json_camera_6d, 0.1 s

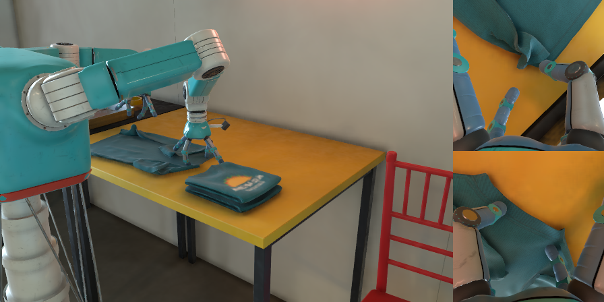R -90 24 1403, 0 93 36, -63 28 -73, 71, tips 0 -42 123, 96 0 108, 0 42 123, -96 0 109. L -341 -136 1665, -22 98 -3, -49 -13 -86, 39, tips 0 26 123, 96 0 109, 0 -26 123, -95 0 109. Base. Camera 534, -1 -93 -36
{"right": {"position": [-0.090, 0.024, 1.403], "rotation": [0.779, 0.224, -0.586, -0.627, 0.279, -0.727], "gripper": 0.071, "thumb": [0.000, -0.042, 0.123], "index": [0.096, 0.000, 0.108], "middle": [0.000, 0.042, 0.123], "ring": [-0.096, 0.000, 0.109]}, "left": {"position": [-0.341, -0.136, 1.665], "rotation": [0.845, 0.178, -0.504, -0.487, -0.132, -0.863], "gripper": 0.039, "thumb": [0.000, 0.026, 0.123], "index": [0.096, 0.000, 0.109], "middle": [0.000, -0.026, 0.123], "ring": [-0.095, 0.000, 0.109]}, "base": [0.000, 0.000, 0.000]}

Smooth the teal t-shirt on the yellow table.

{"right": {"position": [-0.089, 0.026, 1.403], "rotation": [0.780, 0.223, -0.585, -0.626, 0.283, -0.727], "gripper": 0.072, "thumb": [0.000, -0.042, 0.123], "index": [0.097, 0.000, 0.108], "middle": [0.000, 0.043, 0.123], "ring": [-0.096, 0.000, 0.109]}, "left": {"position": [-0.341, -0.134, 1.664], "rotation": [0.846, 0.183, -0.501, -0.482, -0.139, -0.865], "gripper": 0.039, "thumb": [0.000, 0.026, 0.123], "index": [0.096, 0.000, 0.109], "middle": [0.000, -0.026, 0.123], "ring": [-0.096, 0.000, 0.108]}, "base": [0.000, 0.000, 0.000]}
